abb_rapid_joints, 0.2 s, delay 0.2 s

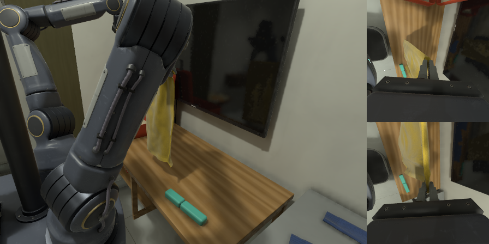R joints -15 21 51 80 -49 89 -28, 413 5 472, 47 4 -88, 88 -1 47, 6. L joints -54 -7 -27 89 -29 79 111, 417 217 479, 47 -6 -88, 88 -1 47, 4. Torso joints 494. Base. Camera 14 -563 581, 58 71 -39, 79 -61 6
T_ROB_R: MoveAbsJ [-15.4,21.3,51.1,80.4,-48.8,89.2,-28.1], vmax, fine, tool0;
T_ROB_R: g_MoveTo 6.4;
T_ROB_L: MoveAbsJ [-53.9,-7.0,-26.5,88.6,-29.3,79.2,111.3], vmax, fine, tool0;
T_ROB_L: g_MoveTo 4.0;
Set_torso [494.4];
Set_base [0.0,0.0,0.0];

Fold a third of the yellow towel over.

T_ROB_R: MoveAbsJ [-15.5,19.2,52.1,85.9,-43.9,88.9,-24.1], vmax, fine, tool0;
T_ROB_R: g_MoveTo 6.9;
T_ROB_L: MoveAbsJ [-53.6,-12.2,-23.8,94.1,-30.1,83.2,113.8], vmax, fine, tool0;
T_ROB_L: g_MoveTo 6.3;
Set_base [0.0,0.1,0.0];
